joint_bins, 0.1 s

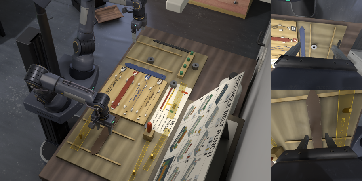R joints 11 18 13 86 -25 77 -83, 471 -291 68, 1 0 -100, -100 0 -1, 57. L joints -31 3 -27 82 -19 97 2, 384 301 199, 0 0 -100, 0 100 0, 110. Torso joints 583. Base. Camera 1013 -1100 1524, -27 58 -77, 91 42 1

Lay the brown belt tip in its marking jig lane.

128 130 128 129 127 126 128 133 128 128 128 128 128 128 128 255 128 128 128 128
